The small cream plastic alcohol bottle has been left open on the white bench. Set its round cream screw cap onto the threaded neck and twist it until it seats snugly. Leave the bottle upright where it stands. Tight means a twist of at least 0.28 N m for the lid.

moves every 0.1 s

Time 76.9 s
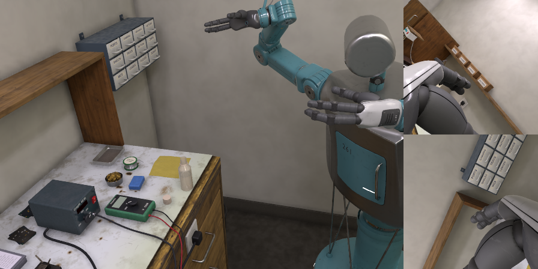C530 R506569549421485440440539569096t515488623i521606624m504606625e555616610 L553581416424493564564508577096t515512623i521394624m504394625e601654375

hold
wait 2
Re505498502
hold
hold
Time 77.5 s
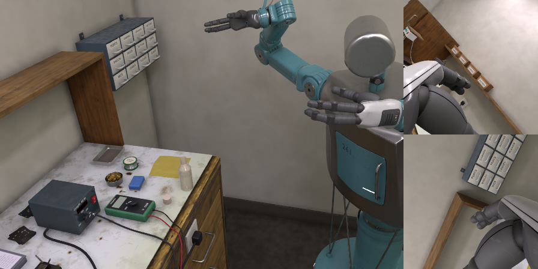C530 R506569549421485440440539570096t515488623i521606624m504606625e556616610 L553581416424493564564508577096t515512623i521394624m504394625e601654375

Re503498501
hold
Re506498503
hold
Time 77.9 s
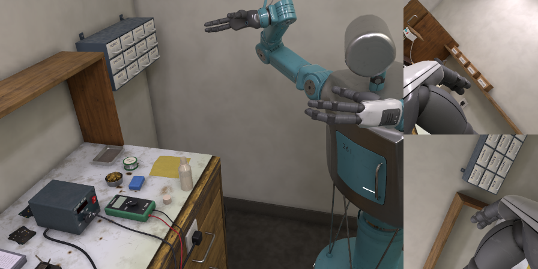C530 R506569549421485440440539569096t515488623i521606624m504606625e558615611 L553581416424493564564509577096t515512623i521394624m504394625e601654375

R500501500500499500500t500504501i500497501m500496500e506499502 Lt500497501i500503501m500504500
R498504497499496498500t500509501i500491501m500491500 L498501501t500491501i500509501m500509500
R495507495496492497500t500511501i500489501m500488500 L496503502500501500500t500488501i500511501m500512500
R490514490493485493500t500513500i500488500m500488500 L492505503499501499500t500488500i500512500m500512500
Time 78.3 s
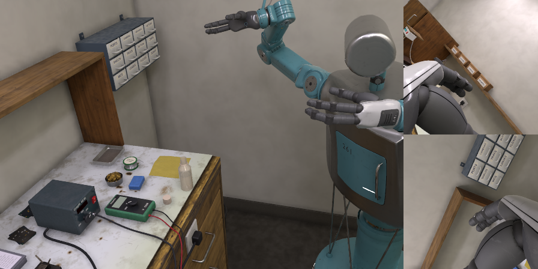C530 R505570547425485436436542565086t515496624i521597626m504598625e558617612 L553581417424493564564509576086t515504625i521403626m504402625e601654376

R486520486490479490500t500512500i500489500m500488500 L488507504499502498500t500489500i500510500m500511500
R484524483486475486500t500512500i500489500m500488500 L486509506499502498500t500495500i500503500m500502500
R483526481484474482500t500513500i500489500m500488500 L485510506499502499500m500501500
R484526480483475480500t500511500i500489500m500489500 L484510506498503499500t500497500i500501500m500501500
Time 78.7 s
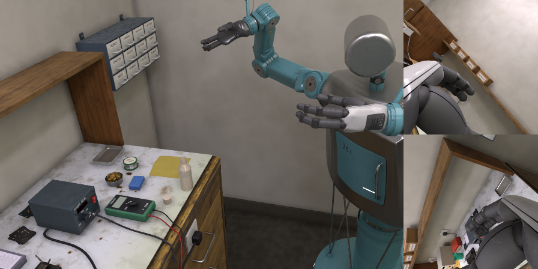C530 R499580540447483417431565531058t515511624i521583626m504583625e553631610 L547585419426496567566508574070t515495624i521410626m504409625e600657378

R485525481482477479500t500505500i500498500m500499500 L484510506498503498500t500485500i500509500m500506500
R485524482482480477500t500498500i500499500m500499500 L485510507498503498500t501474497i500517499m500510499
R486524482482481475500t500502500i500497500m500497500 L485510506t500502500i500501500m500502500
R487523482482483473500t500509499i500491499m500495499 L485510506499502499500
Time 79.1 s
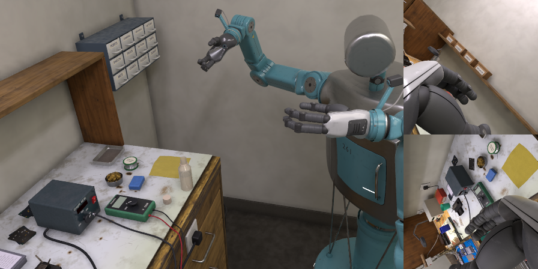C530 R494590531468473409453588490049t515515624i521578626m504579625e551638608 L541589422428499570569509572043t516478624i521422625m504417625e599661380

R488522482482485472500t499500500i500499500m500499500 L484510506499503498500
R489522483482486472500t499500500i500501500m500499500 L484510507498503498500
R490521483482487471500t500498500i500502500 L485510506498503498500
R490520484483489470500 L485510506499503498500
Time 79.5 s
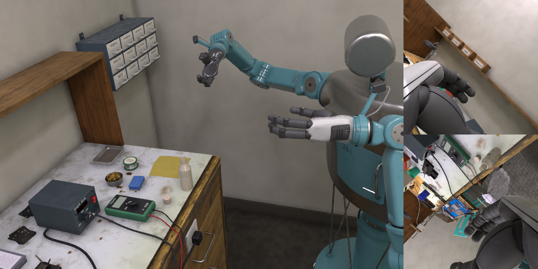C530 R489599524473459413497591459043t515518624i521576625m504576625e549641607 L534594425431503573573509568064t515493625i521414626m504414625e598663383

R491519484483490470500 L485510506499503498500
R491519484483491469500 L484510506498503498500
R492519484484492468500 L484510506498503498500
R493518484485494468500 L484510506498503498500
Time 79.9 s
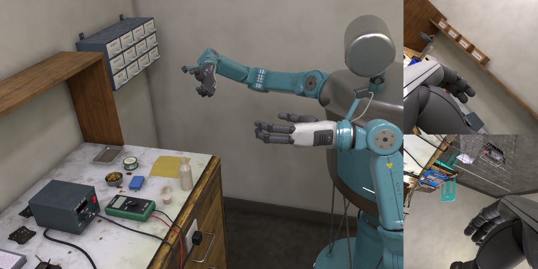C530 R485605519465452419536573441042t515518624i521575625m504576625e546646604 L528598428434506575575508565064t515493625i521414626m504414625e596665385

R493517485485495468500 L485510506498502499500
R493516486485495468500 L485510507499503499500
R493516486485496468500 L485510507499503498500
R493515486485498467500 L485510506498503498500
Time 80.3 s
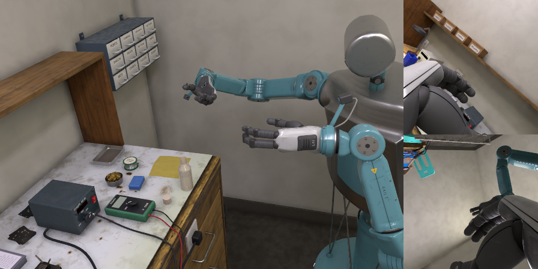C530 R480613512446456428569527432042t515518624i521575625m504576625e544655599 L521603431438510578579508561064t515493625i521414626m504414625e595666387

R494514486485499467500 L485509506498503498500
R494513486485499467500 L484510506498503498500
R494513486486500467500 L484510506498503498500
R494513486486501467500 L484510506498503498500
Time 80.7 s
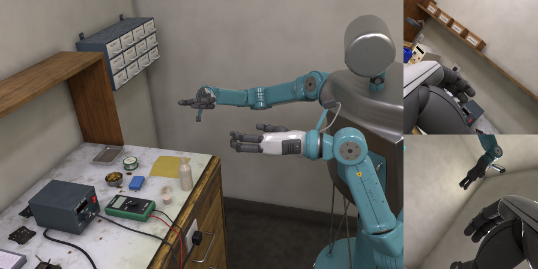C530 R477620506429471436570476433042t515518624i521575625m504576625e545662596 L515607434442514581582507557064t515493625i521414626m504414625e593666389

R494512487486502467500 L485509507498503498500
R493513487486503467500 L485510507498503498500
R493512488486505467500 L484510506498503498500
R493511487487506467500 L484510505498504498500
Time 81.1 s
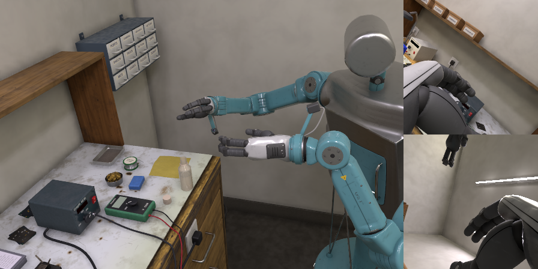C530 R474625501419493442549437439042t515518624i521575625m504576625e546667593 L509611437446518582584507554064t515493625i521414626m504414625e591666391

R493510487487507467500 L484510506498504497500
R492510488487509467500 L484509507498503497500
R492511488488510467500 L484509507498503498500
R492510488488512468500 L485510506498504498500
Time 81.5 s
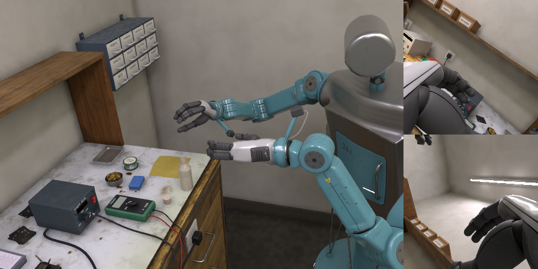C530 R471631496416523450505412452042t515518624i521575625m504576625e543671587 L502615440451522585587505549064t515493625i521414626m504414625e588664393

R491510488489513468500 L485510506498504498500
R491511488490515468500 L484510506498504497500
R491511489491516469500 L484510506497504497500
R491511489492518470500 L484510506497504498500e493492502
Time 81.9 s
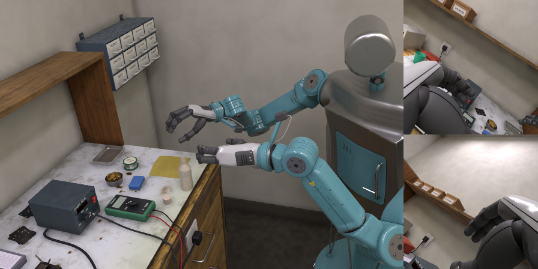C530 R467637491427556461450417475042t515518624i521575625m504576625e536676569 L495620443459527587591503542064t515493625i521414626m504414625e585662395

R491511488494520470500 L484510507498504498500e494488498
R491511488495521471500 L485510506498504497500e495486497
R492509489496520473500 L486508505498504497500e494487500
R493508491498518478500 L488507505498503498500e494489502
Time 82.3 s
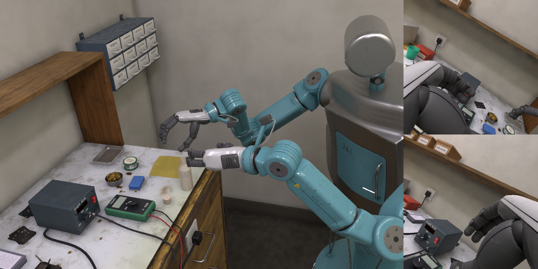C530 R464642486446580473417444501042t515518624i521575625m504576625e527672545 L489624446465532588593501536064t515493625i521414626m504414625e583657395

R494507494500515483500 L490506504498502498500e495491501
R496505496501511489500 L494504502e497492498
R498503497501506493500 L496502501499501499500e499494497
Le500496498
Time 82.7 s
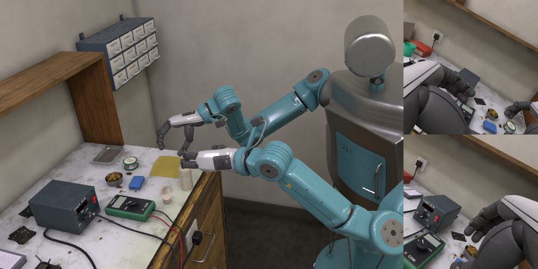C530 R462645484458589480409461516042t515518624i521575625m504576625e524667535 L486626447468534588594500534064t515493625i521414626m504414625e581653394

hold
hold
R500501500 L500501500
R499507500e501510494 L499507500e497512503
